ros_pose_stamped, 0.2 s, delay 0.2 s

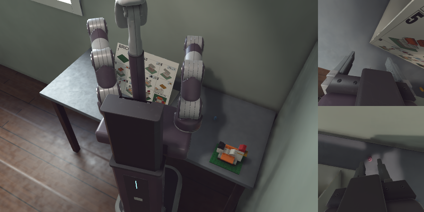R 534 -130 63, 21 1 -98, 11 -99 1, 37. L 393 360 99, 0 0 -100, 0 -100 0, 94. Base. Camera -732 -236 1252, 64 15 -75, 23 -97 0
right_pose: {position: {x: 0.5336, y: -0.1299, z: 0.0630}, orientation: {x: -0.993, y: -0.056, z: -0.107, w: 0.001}}
right_gripper: {position: 0.0374}
left_pose: {position: {x: 0.3928, y: 0.3600, z: 0.0991}, orientation: {x: 1.000, y: 0.000, z: -0.001, w: 0.001}}
left_gripper: {position: 0.0940}
base: {forward: 0.0000, left: 0.0000, turn_left: 0.000}

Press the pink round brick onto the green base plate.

right_pose: {position: {x: 0.5347, y: -0.1277, z: 0.0607}, orientation: {x: -0.992, y: -0.059, z: -0.111, w: 0.004}}
left_pose: {position: {x: 0.3926, y: 0.3596, z: 0.0993}, orientation: {x: 1.000, y: 0.000, z: 0.000, w: 0.000}}
base: {forward: 0.0002, left: 0.0000, turn_left: 0.000}
